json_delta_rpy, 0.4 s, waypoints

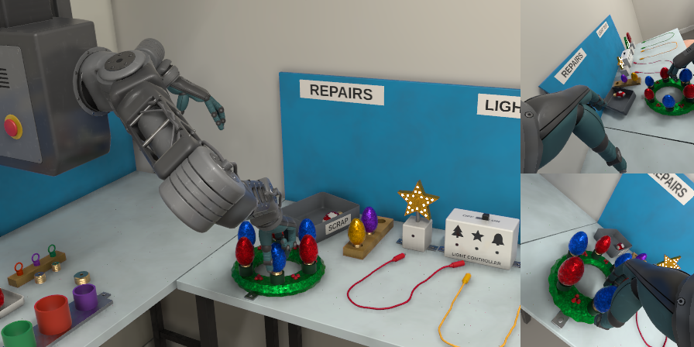R 285 -385 901, 0 -1 -100, 99 11 0, 54, tips 15 12 125, 23 81 126, 6 81 125, -10 40 66. L 456 -61 1126, 0 -3 -100, -61 79 -2, 96, tips 15 12 123, 21 -106 124, 4 -106 125, -13 -107 122. Camera -809 -1073 1610, 78 51 -36, 53 -85 -6

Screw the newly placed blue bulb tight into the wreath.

{"right": {"position": {"x": -0.3, "y": -1.0, "z": -0.3}, "rotation": {"roll": -0.1, "pitch": 0.1, "yaw": 28.1}, "thumb": {"thumb_x": 0.0, "thumb_y": 0.2, "thumb_z": 0.0}, "index": {"index_x": 0.0, "index_y": 0.2, "index_z": 0.0}, "middle": {"middle_x": 0.0, "middle_y": -0.2, "middle_z": 0.0}, "ring": {"ring_x": 0.0, "ring_y": 0.3, "ring_z": -0.4}}, "left": {"position": {"x": -0.2, "y": 0.2, "z": -0.3}, "rotation": {"roll": 0.1, "pitch": 0.0, "yaw": 0.0}}}
